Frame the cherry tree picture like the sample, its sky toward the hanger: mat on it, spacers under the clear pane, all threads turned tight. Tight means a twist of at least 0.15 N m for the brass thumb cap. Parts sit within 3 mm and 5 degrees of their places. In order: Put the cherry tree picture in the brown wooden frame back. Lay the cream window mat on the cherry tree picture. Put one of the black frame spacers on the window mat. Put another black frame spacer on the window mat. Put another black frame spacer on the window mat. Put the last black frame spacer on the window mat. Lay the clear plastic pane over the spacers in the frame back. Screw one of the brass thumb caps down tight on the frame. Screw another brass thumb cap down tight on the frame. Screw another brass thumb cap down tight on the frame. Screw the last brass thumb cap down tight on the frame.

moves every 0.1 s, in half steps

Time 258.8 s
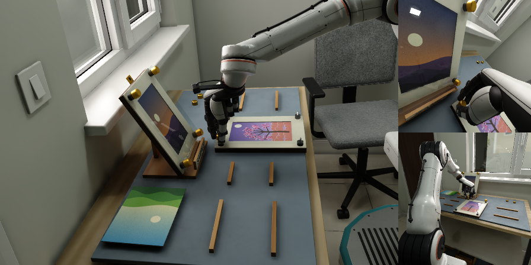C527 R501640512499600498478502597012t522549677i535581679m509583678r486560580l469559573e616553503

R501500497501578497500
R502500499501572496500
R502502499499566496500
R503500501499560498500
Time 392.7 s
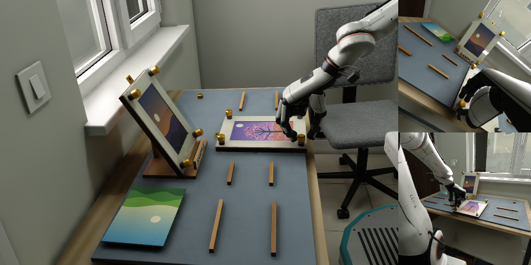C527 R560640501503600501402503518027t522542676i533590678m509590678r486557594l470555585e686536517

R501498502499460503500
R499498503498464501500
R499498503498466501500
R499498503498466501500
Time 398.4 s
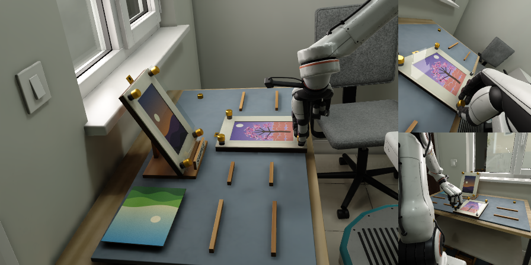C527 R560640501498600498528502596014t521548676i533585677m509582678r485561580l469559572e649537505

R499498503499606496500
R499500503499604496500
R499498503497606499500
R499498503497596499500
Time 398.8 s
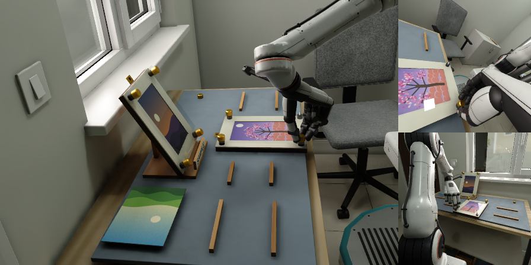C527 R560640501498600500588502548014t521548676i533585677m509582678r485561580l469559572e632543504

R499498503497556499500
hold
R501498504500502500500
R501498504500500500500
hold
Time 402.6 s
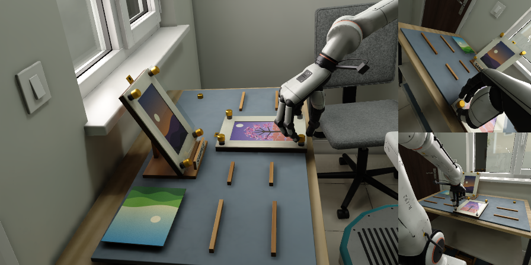C527 R560639501502600502403502476026t521543676i534590678m509590678r486557594l470555584e687536514

R499500503498460501500
R500498500497458499500
R500498500497452499500
R498498501498448501500
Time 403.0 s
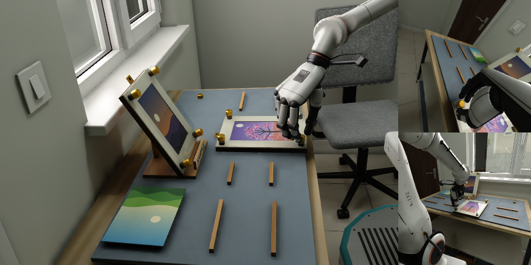C527 R560639501501600502417502444026t521543676i534590678m509590678r486557594l470555584e680535512

R498500501498440501500
R500500500499432498500
R501500502499424498500
R501500502499416498500
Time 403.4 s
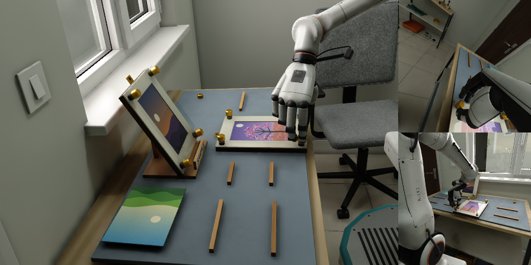C527 R560639501499600502457502410026t521543676i534590678m509590678r486557594l470555584e666534514

R499502503499408496500
R498504501501402496500
R500506500501408496500t500503500i500498500m500497500
R500504500501444496500t500504500i500496500m500495500
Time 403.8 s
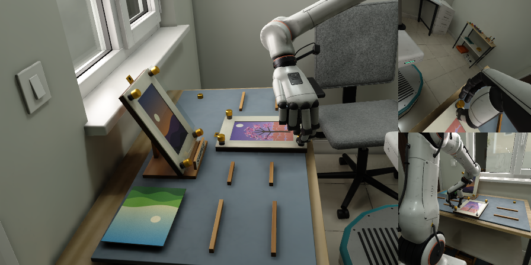C527 R559639501498600501524502403024t521544676i534589678m509589678r486557594l470555584e645538517

R501502502501482496500m500495500
Rt500504500i500496500m500495500
Rt500503500i500501500m500495500
Rt500504500m500495500
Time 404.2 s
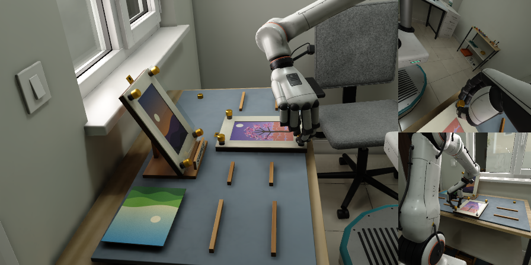C527 R559640501499600502526502404016t521547677i534587678m509583678r486557594l470555584e642539517

Rt500501500i500499500m500499500
Rt501510497i499493498m500495497r500500497l501500498
Rt501515495i499491498m500493496r500500496l501501496
Rt501513496i499493498r500500496
Rt502515495i499492498m500493497r500500496l501501496
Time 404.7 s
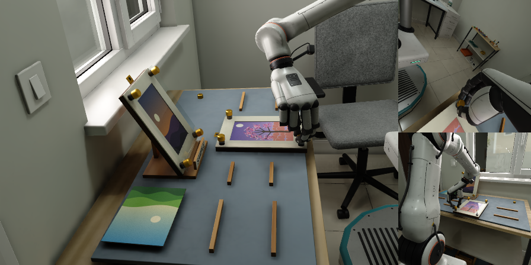C527 R559640501499600502526502403013t521549676i534585678m509582678r486557590l470556581e642539517

R503502501500504500500t502518494i498491497m499491496r500500496l501501497
R503504501500514500500r500501496l501501497
R504506501500540500500t502521493i498489496m499490495r500501496l500501497
R504506501500568500500t503523492i498488496m500490495r500501496l500500497
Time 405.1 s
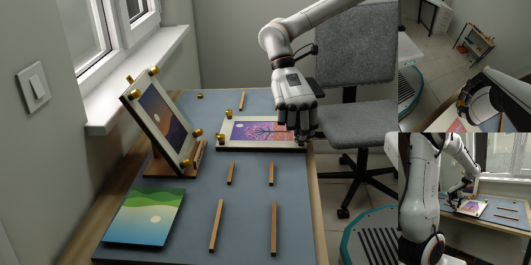C527 R559640501500600502512502401012t521550676i534585678m508581677r486558586l470558577e645538517

R504506501501582502500t503526491i498487496m500489495r500501496l500501497
R504506501499588503500m500490495r500501496l500501497
R504506501499586503500i497488496
R504506499501582502500t504526490r499502498l500501498
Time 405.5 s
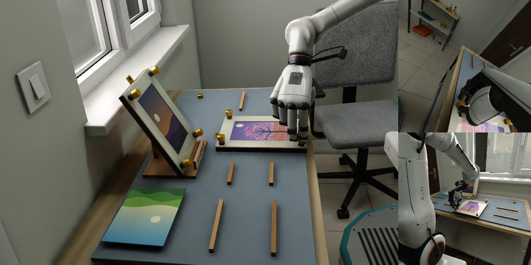C527 R560640502502600501451502413011t520550676i534584677m509581677r486559581l469559573e663535515

R504506499501576502500
R502506499501568504500
R502506499501560504500t505526491r500502499
R502506499501552502500
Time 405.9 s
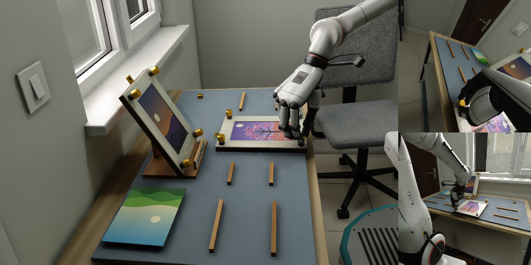C527 R560640502502600500414502449011t520550676i534584677m509580677r486560580l469560572e679535512

R502506499501546502500
R502506499503542501500
R501506497503536501500
R501506497500534500500
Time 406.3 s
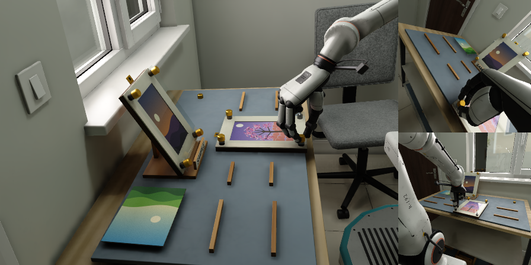C527 R560640501502600500402502478011t520549676i534584677m509580677r486561579l469559572e686536513

R502506499500534500500
R501506497502534499500
R501506497502534499500
R499506498500536500500
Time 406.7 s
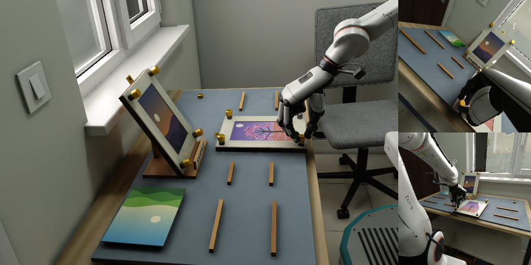C527 R560640501502600499400502504011t520550676i534584677m509581677r486561579l469559572e688536515

R499506498500538500500
R501506497502544499500t507526491m499490496
R499506498502554499500
R499506498502560499500
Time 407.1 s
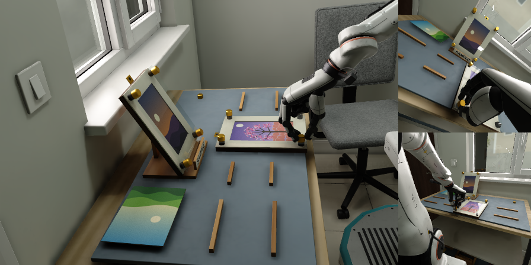C527 R560640501501600499407502537011t519550676i534584677m508581677r486561579l469559572e685536517

R500506500501572497500
R498506501501584497500
R497506499501588497500
R497506499501588497500t509526491i497487496
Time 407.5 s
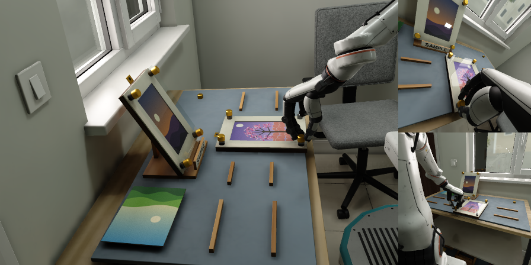C527 R560640501500600498443502582010t517550675i534584677m508581677r486561579l469559572e671534514

R498506501501588497500
R498506501501590497500t512526491
R498506501501590497500
R500506500499590498500t514526491i497488495
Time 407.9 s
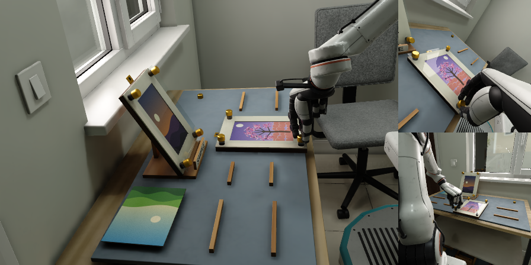C527 R560640501499600499505502600010t515551675i534583678m508580677r486561579l469559572e652536506

R498506501499590496500
R499506503499584496500t517525491
R496506501499552498500
Rt519524491i497486495m500493497
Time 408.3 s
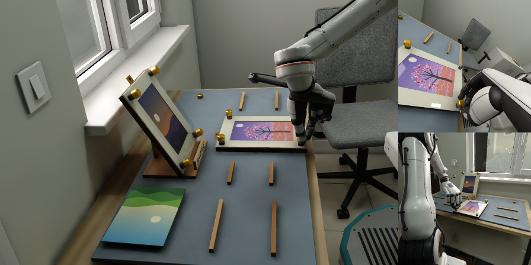C527 R560640500499600500557501582007t514553674i534584677m508578676r486561579l469559572e638540503

R499506503497504499500
Rt520524491i497485495
R499504504
R498502505
R498500505t513518494i497489496m500495498
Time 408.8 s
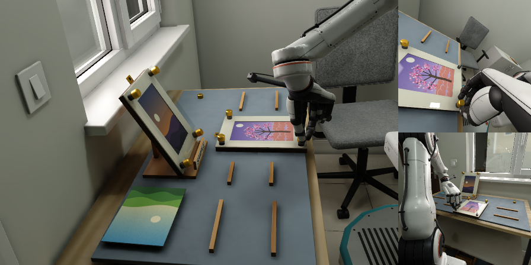C527 R560640500499600499558501581007t515553674i535584678m508578676r486561579l469559572e638541503

R498498505t505506498i499496498m500498499
Rt499499500i499500500m500501500
Ri500501500m500501500
Rt500499500i500502500m500502500
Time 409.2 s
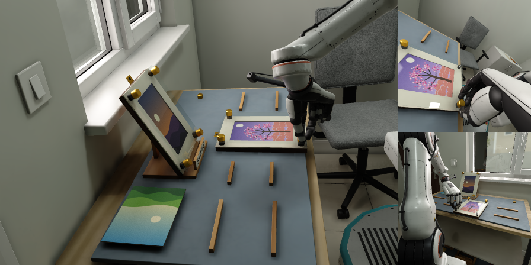C527 R560640500499600499558502581011t513551675i535586678m508580677r486561579l469559572e638541503

Rt501498500i500502500m500503500
Rt503495500i500505500m500508500r500499502l500499502
Rt506493501i499504500m501510500r500500505
Rt507493502i499502500m501509501r500497508l501497507
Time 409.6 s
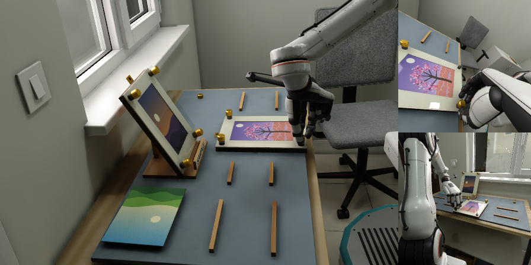C527 R560640501499600499558502581024t518545675i534591678m508589677r486561583l469558574e638541503

R503500501t505497501m501504501r500499504l501498504
R503500501500496500500t502499501m500500501r500496506l501498507
R503498501500480500500r500498507l501499506
R503500501500466500500t501502500i500499500m500498500l501499506
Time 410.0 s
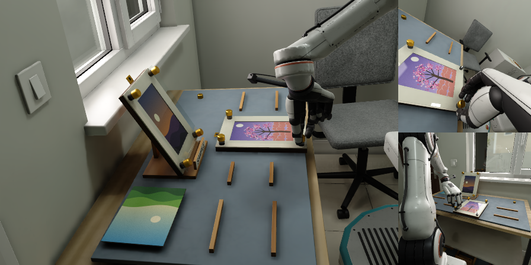C527 R560640501500600499550501587026t521542677i534590678m508590678r486557592l470555583e639540503

R503500501500476500500t501505500i500496500m500495500
hold
Rt500504500i500496500m500495500
Rt500499500i500496500m500495500
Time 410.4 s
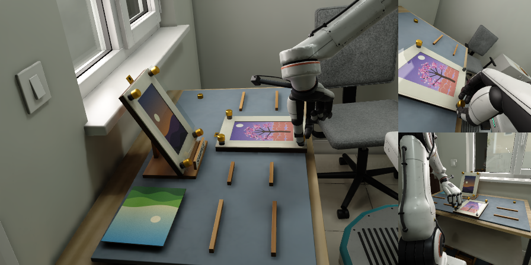C527 R560640501500600499544501590018t521547677i534586678m509585678r486557593l470555585e641539503

Ri500496500m500495500
Ri500499500m500495500
R500500500t501510498i499497499m500497498r500500499l500500499
Rt502521494i498492497m500492495r500500496l501500496
Rt503529490i497487495m499488493
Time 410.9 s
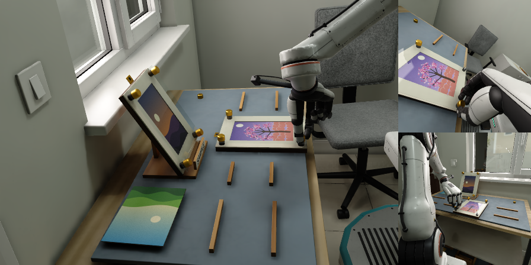C527 R560640501500600499544501590014t522548676i534584678m509582678r486557592l470555583e641539503

Rt502523492i498489496m499489495r500500496l501501496
R501500502498502501500i498489496r500500496l501501496
R501502502498508501500i498488496r500500496
R501506502500522500500t503524492m500489495r500501496l500501497
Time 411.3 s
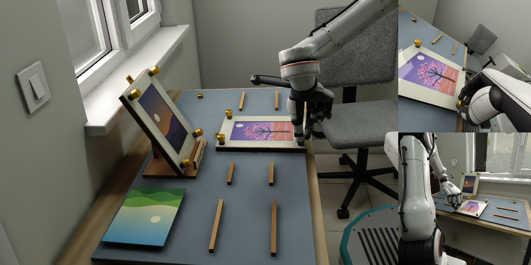C527 R560640501500600498546502589012t521549676i534584677m508581677r486557587l470556578e641540503

R501506502500534500500t503526491i498487496r500501496l500501497
R503506501498542501500m500488495r499501496l500501497
R503506501498548501500t506526491r499501496l500501497
R502506499497550499500i497489496
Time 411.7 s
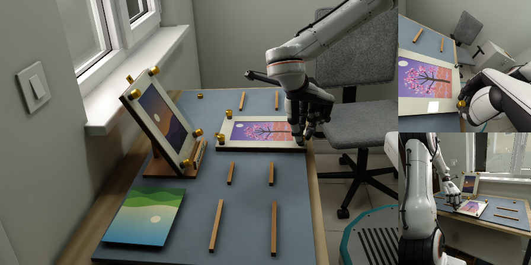C527 R560640501498600499570502572011t517550676i534582677m508582677r486558582l470558574e635542503

R503506501497550499500
R502506499497550499500t510526491m500487494r500502499l500501499
R502506499497548499500
R502506499498530501500t513526491r500502499l500501499
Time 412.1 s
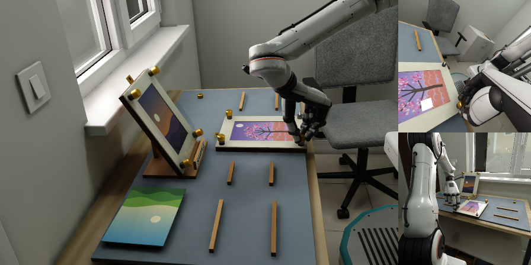C527 R560640501499600500590501543010t514550675i534581677m509582677r486559580l469559573e629544504

hold
Rt515526491m499486494r499502499
hold
Rt513520494i498492497m499490495r500501500
R500502500t504507498i499497499m500497498r500499500
R500498500t500499500i500501500m500501500
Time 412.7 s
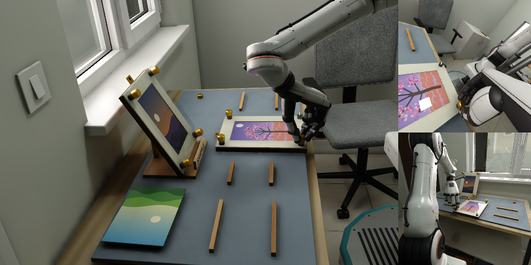C527 R560640501498600500592501539011t514550675i534582677m509582677r486561580l469559572e628545505

R500496500i500501500m500501500r500499500
R502496499t500498500i500502500m500501500
R503496501t501497500i499502500m500502500
Rt502494500i499505500m500506500r500499502l500499502
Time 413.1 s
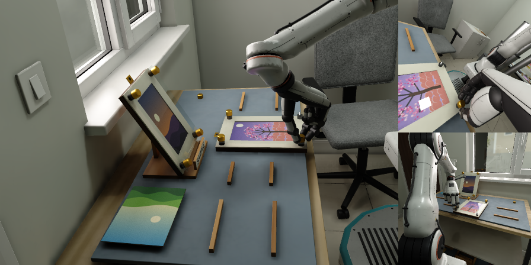C527 R560640501498600499592502538016t513548675i535585677m509585678r486560580l469559572e629545505

Rt504495501i499506500m500507500r500496504
Rt505496501m500505500r500498508l501497507
Rt505498501i500502501m500501500l501499504
Rr500500505l501498507
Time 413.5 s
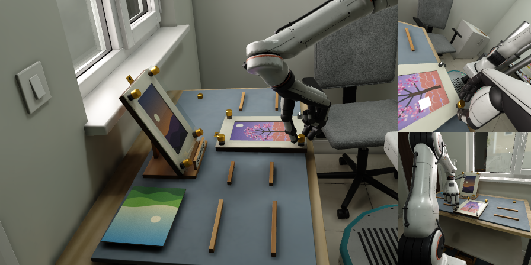C527 R560640501498600499592502538028t519542676i534591677m509591678r486557587l469557578e629544505

Rr500500503l501499506
Rt501500500r500500503
R503496501t501499500i500501500m500501500r500500503
R503484501r500500503l501500501
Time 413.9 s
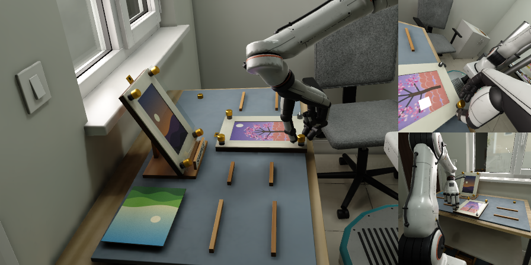C527 R560640501498600499592502538028t521542676i534591678m509591678r486557591l470556584e629544505

R501474502t501497500i500503500m500503500r500500503
R501470502i500503500m500503500
R498474507500498500500m500503500
R489480523500488500500t500498500i500502500
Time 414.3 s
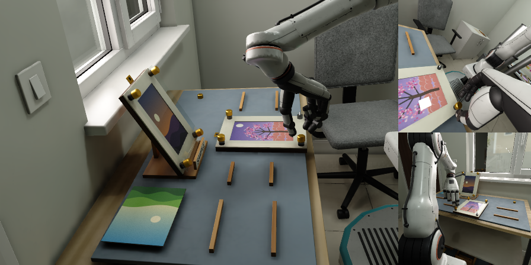C527 R559634501498600499592502539034t521539676i534594678m509594678r486557594l470556584e630544505

R477488542500476500500t500499500i500501500
R462494567502462499500
R452498585502452499500
R446498594500446500500
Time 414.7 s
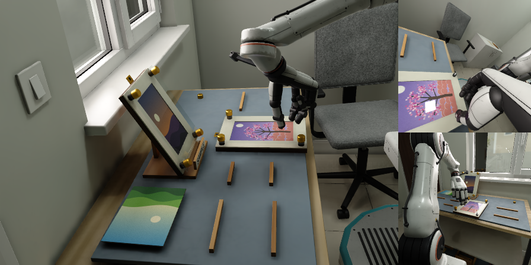C527 R551632514499600498579501562036t521538676i534595678m509595678r486557594l470556584e629544507

R446498594501446502500
R446498594503446503500
R447498595503444503500
R446496594501444504500
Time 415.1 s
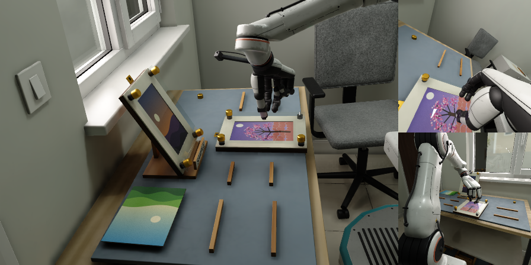C527 R539633535501600498547502588036t521538676i534595678m509595678r486557594l470556584e629544511

R446496594501446504500
R446496594503446503500
R446496594504446505500
R446496592502446506500
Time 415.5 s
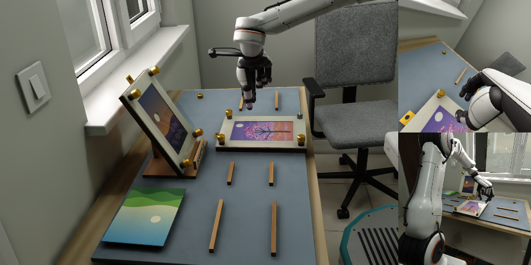C527 R527632555502600498508502600036t521538676i534595678m509595678r486557594l470556584e629544516

R446496594502446506500
R446496594502446506500
R446496594502446506500
R444496594502444506500
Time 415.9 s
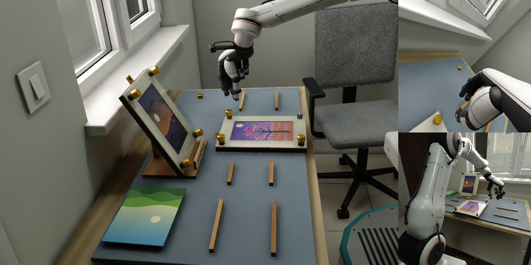C527 R515632575503600498467503594036t521538676i534595678m509595678r486557594l470556584e628545523

R446496592500446506500
R446496594500448506500
R448496591502448506500
R449496588502450506500
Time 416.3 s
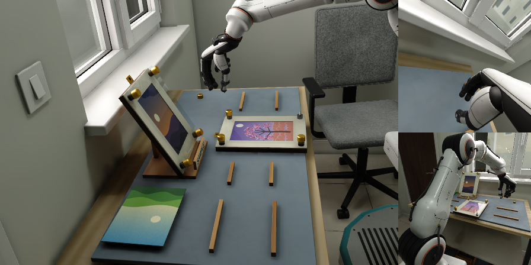C527 R503632595504600498432504573036t521538676i534595678m509595678r486557594l470556584e621551534

R451496583500454506500
R455496578500458506500
R463498564500464506500
R466498554499468504500
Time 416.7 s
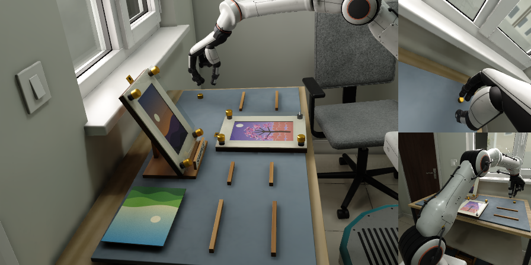C527 R494632611503600499412503548036t521538676i534595678m509595678r486557594l470556584e612564547

R469498549499470504500
R474500541499476504500
R480502533499482503500
R487506522499488503500
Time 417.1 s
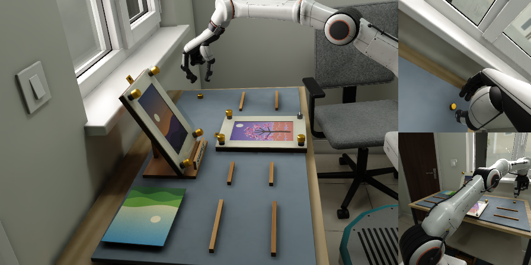C527 R488632621503600500405503530036t521538676i534595678m509595678r486557594l470556584e604582558

R494514508499494503500
R500510500501498502500
hold
hold
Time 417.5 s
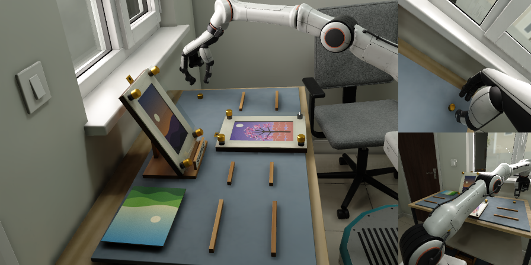C527 R487635622502600500404502527036t521538676i534595678m509595678r486557594l470556584e603585560

R502500499
hold
R501506496
R499524492
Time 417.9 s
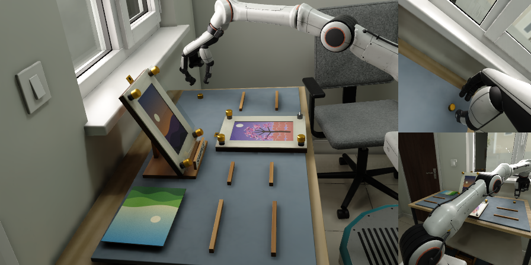C527 R487636622502600500404502527036t521538676i534595678m509595678r486557594l470556584e603585560

R498538488
R498540488
R499534492
R501530496
